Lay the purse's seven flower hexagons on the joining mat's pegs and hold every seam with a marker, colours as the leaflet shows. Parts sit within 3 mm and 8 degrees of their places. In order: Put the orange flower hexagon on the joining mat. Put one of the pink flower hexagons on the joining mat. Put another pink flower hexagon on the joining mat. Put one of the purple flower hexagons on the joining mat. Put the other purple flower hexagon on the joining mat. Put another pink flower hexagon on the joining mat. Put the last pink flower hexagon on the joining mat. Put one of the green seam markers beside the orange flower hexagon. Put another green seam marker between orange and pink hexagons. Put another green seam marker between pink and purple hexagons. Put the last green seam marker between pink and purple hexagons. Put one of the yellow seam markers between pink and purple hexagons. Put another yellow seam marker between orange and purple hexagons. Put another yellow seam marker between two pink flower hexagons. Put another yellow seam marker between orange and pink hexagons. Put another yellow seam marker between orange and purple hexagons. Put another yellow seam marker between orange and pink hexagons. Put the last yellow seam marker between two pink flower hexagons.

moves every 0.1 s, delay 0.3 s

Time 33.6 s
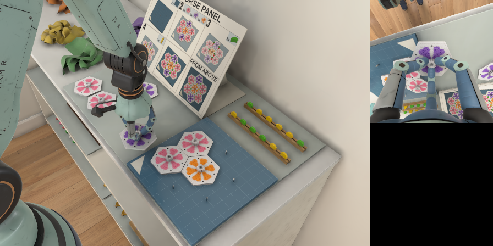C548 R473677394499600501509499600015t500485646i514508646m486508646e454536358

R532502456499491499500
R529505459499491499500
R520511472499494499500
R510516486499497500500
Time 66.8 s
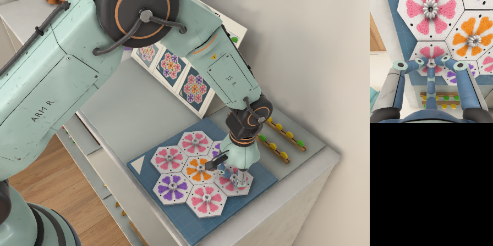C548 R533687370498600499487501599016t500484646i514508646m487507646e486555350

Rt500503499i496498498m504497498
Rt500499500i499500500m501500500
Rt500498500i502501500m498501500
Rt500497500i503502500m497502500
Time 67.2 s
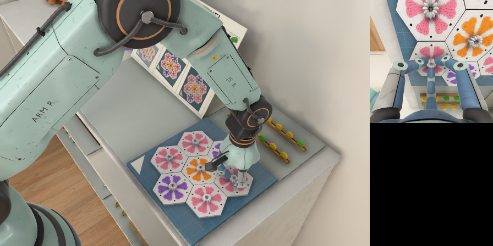C548 R533687370498600499487501599016t500484646i514508646m486507646e486555350

hold
Rt500499500m498501500
R500496500t500499500m498501500
R500488500
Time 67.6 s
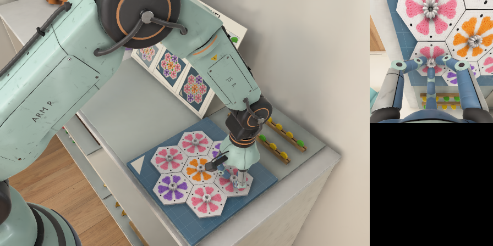C548 R533687370498600499487501599023t500480646i517510646m484509646e486555350

R504483506500495500500m499501500
R511483517500486500500i501500500
R518487526501479500500
R521494531501475500500t500499500
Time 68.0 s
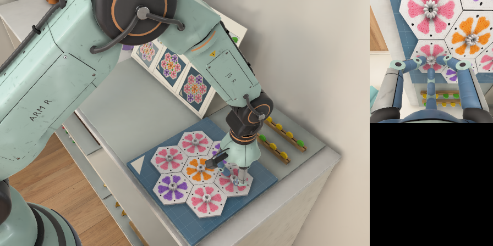C548 R535682372498600499481501598025t500479646i518510646m482510646e484553349

R522499534501473500500
R523500534501472500500
R523500534501472500500
R523500534501472499500
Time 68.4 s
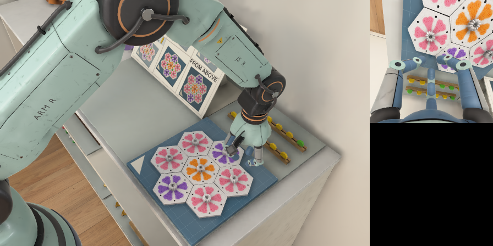C548 R543679384498600499450500587026t500479646i518510646m482510646e486558354

R522502534501473499500
R522504534501473499500
R518508526501478499500
R511512516501487499500
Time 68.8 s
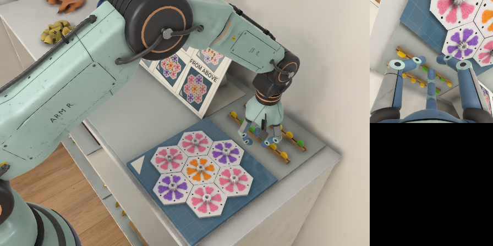C548 R553679399498600499418499558026t500479646i519510646m482510646e491570361

R505512507501494499500
hold
R500501500
hold
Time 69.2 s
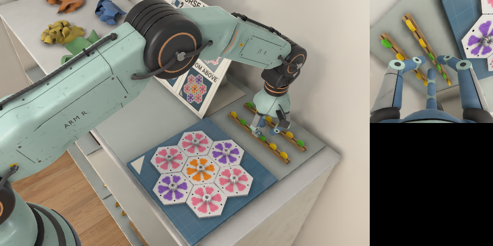C548 R558684407499600500407499537026t500479646i519510646m482510646e494581365

hold
R501506499499501500500t500501500i498499500m502499500
R501512499t500504499i494497498m506497498
R501512500t500501500i498499500m501499500
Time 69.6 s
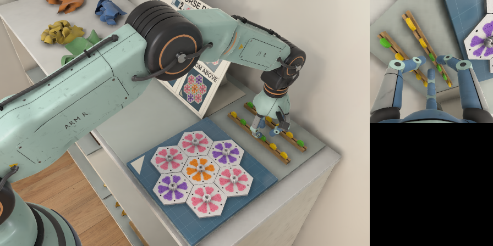C548 R558684407499600500407499537026t500479646i519510646m482510646e494581365

R500509500t500504498i494497497m506497497
R500505500t500499500i500501500m500500501
Rt500503499i495498498m505498498
Rt500507498i492495496m508495496
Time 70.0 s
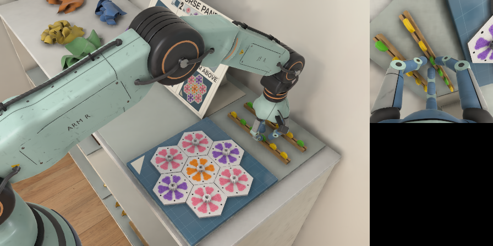C548 R558689407499600499408499538019t500481645i515508645m486508645e495585366

Rt500509497i490494495m510494494
Rt500496502i504502502m497502502
Rt500498501i499500500m501501501
Rt500502499i494497497m505499498
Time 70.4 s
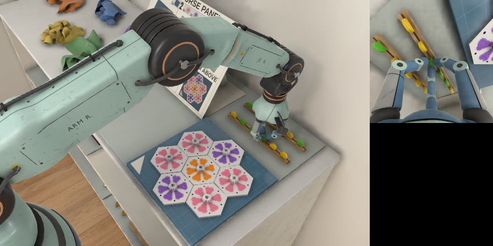C548 R558689407499600499408500538008t500487644i510505643m490504643e495585366

R500498500t500505498i494497497m506497497
R500490499i495498499m505497498
R497480497t500502500i496498499m504499499
R487476489500496500500m503499499
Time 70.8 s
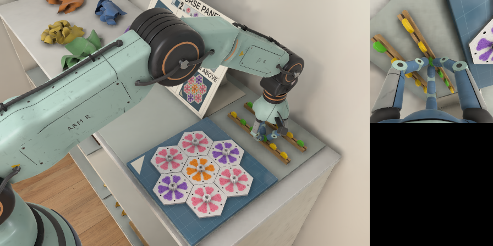C548 R558689407499600499408500538008t500486644i510505644m491505644e495585366

R475478479499492501500m501500500
R466487471498490501500
R460495466498488501500t500502499
R458500465498487502500
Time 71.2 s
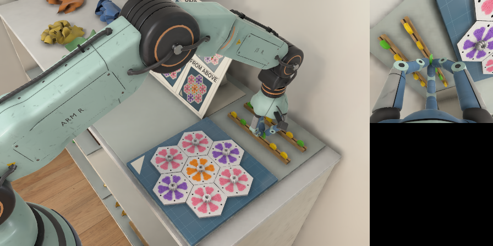C548 R553680402499600499405499533004t500487645i508505644m493504643e490572363

R458500465498487502500m501499500
R458500465498487502500t500501500i498498499
R458500465499487502500
R458500465499487502500
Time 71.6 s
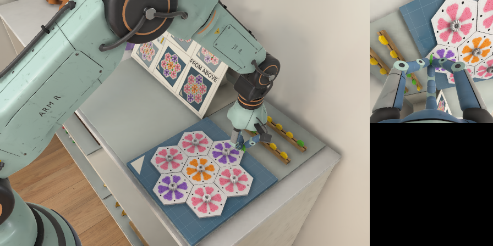C548 R535679387498600497401499514004t500487644i508505644m493503643e482555356

R459500465498487502500t500502499i498497499m502500499
R460503466498487502500
R463506469498489502500
R475513479499492502500
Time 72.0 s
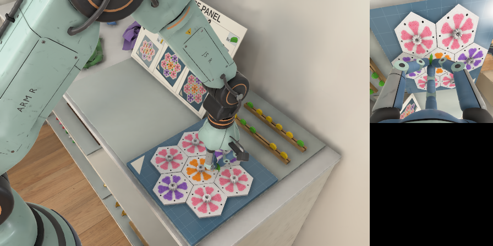C548 R516679371497600495400497494004t500487645i508505644m493503643e474544350

R488517490499496501500m501499500
R496512497t500502500
hold
Rm502499499
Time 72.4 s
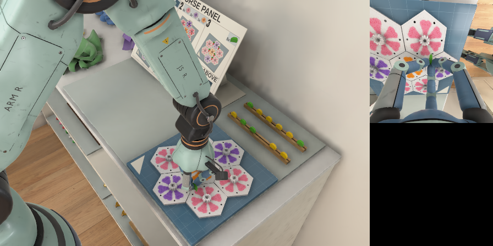C548 R505684362496600493402495482004t500487645i508504644m494503643e473543348

Rt500503499i497497499
hold
R500500499503498501500
R499500499506495501500i496496498m502499499
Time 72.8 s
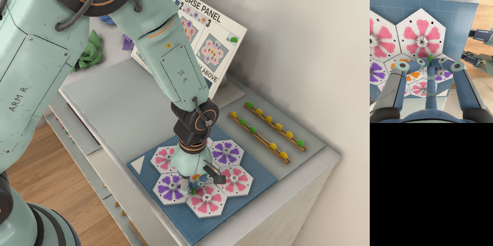C548 R504684362496600493402495482003t500487645i508504644m494503644e474543349

R499499500505495501500t500503499
R499499501503497500500
hold
hold
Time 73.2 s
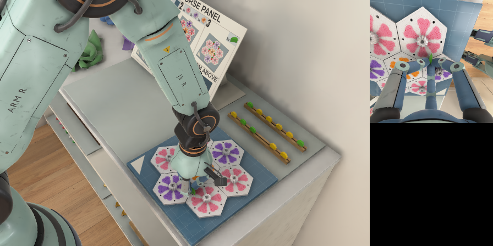C548 R504684362495600498403494476003t500487646i508504645m494502643e474543347

hold
R500493500
R500486500500501500500
R500485502499508498500
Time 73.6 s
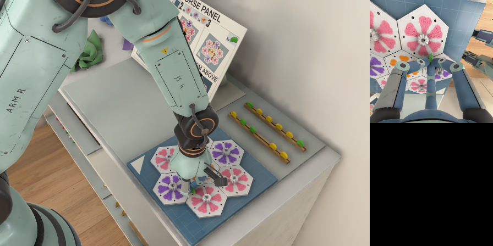C548 R504684362495600500403495475003t500487646i508504645m494502643e474542347

R499488505498516497500
R498493507497522496500
R499497508497525495500
R499500507498525494500
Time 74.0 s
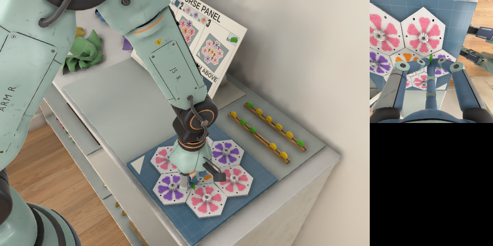C548 R504678363498600499401497488003t500487646i508504645m494502643e469538345

R499500507498525494500t500504498i496495497m501500500
R499500508499526494500
R499500508500526493500
R498500507500525493500
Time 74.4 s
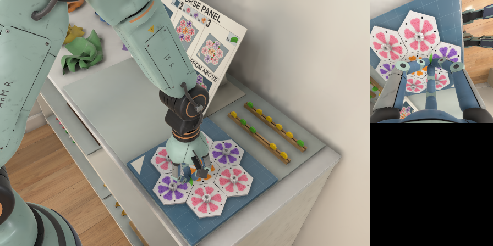C548 R504678366505600494403506525003t500487646i508504645m494502643e466538348

R498500507500526493500
R499501507501526493500
R499501507502525493500
R498500507502525492500
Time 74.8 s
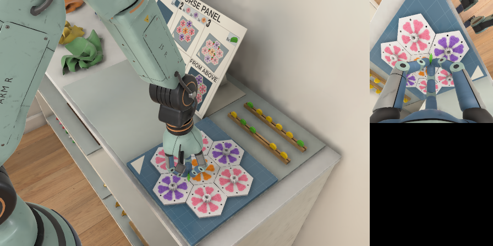C548 R503678370514599490425517564003t500487646i508504645m494503644e464538351

R498500508502525492500
R499500508503525492500
R499500507503525492500
R499500507504525491500
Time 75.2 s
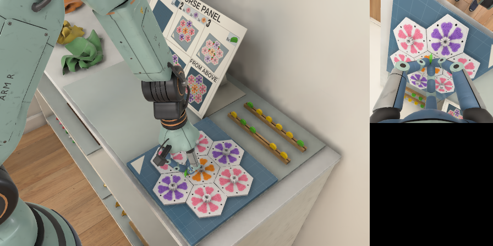C548 R503678372520597486452522585003t500487646i508504645m494503644e462538354

R499500507504525491500
R498500507505524491500
R498501507505524490500m500500501
R499501507505524490500
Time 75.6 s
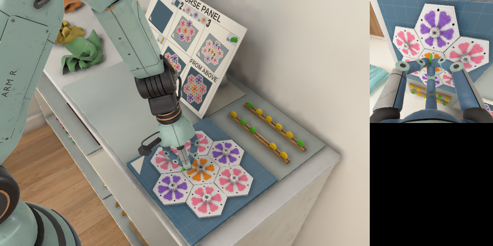C548 R503678375527595483490521597003t500487646i508504645m494503644e461539358

R499500508506524490500
R499500507507524490500
R499500507507524489500
R499500507507523489500
